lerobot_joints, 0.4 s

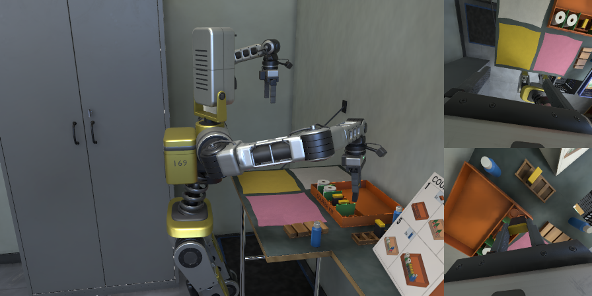R joints 108 29 -106 81 -79 85 -96, 531 -154 148, 10 -6 -99, -56 -83 -1, 36. L joints -6 136 43 101 -37 104 -141, 310 258 388, 0 0 -100, 0 -100 0, 110. Torso joints 437. Base. Camera -30 -1273 674, 8 95 -31, 100 -9 -1
{"right_j1.pos": 108.3, "right_j2.pos": 28.5, "right_j3.pos": -106.1, "right_j4.pos": 80.6, "right_j5.pos": -79.3, "right_j6.pos": 84.7, "right_j7.pos": -96.2, "right_grip.pos": 32, "left_j1.pos": -6.2, "left_j2.pos": 135.6, "left_j3.pos": 42.5, "left_j4.pos": 101.0, "left_j5.pos": -37.2, "left_j6.pos": 104.4, "left_j7.pos": -141.2, "left_grip.pos": 100, "t1.pos": 436.6, "forward.pos": 0.0, "left.pos": 0.0, "turn_left.pos": 0.0}

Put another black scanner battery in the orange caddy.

{"right_j1.pos": 108.6, "right_j2.pos": 21.5, "right_j3.pos": -106.6, "right_j4.pos": 77.3, "right_j5.pos": -77.4, "right_j6.pos": 85.9, "right_j7.pos": -78.0, "right_grip.pos": 27, "left_j1.pos": -6.2, "left_j2.pos": 135.5, "left_j3.pos": 42.5, "left_j4.pos": 101.1, "left_j5.pos": -37.3, "left_j6.pos": 104.4, "left_j7.pos": -141.2, "left_grip.pos": 100, "t1.pos": 436.9, "forward.pos": 0.0, "left.pos": -0.1, "turn_left.pos": 0.0}
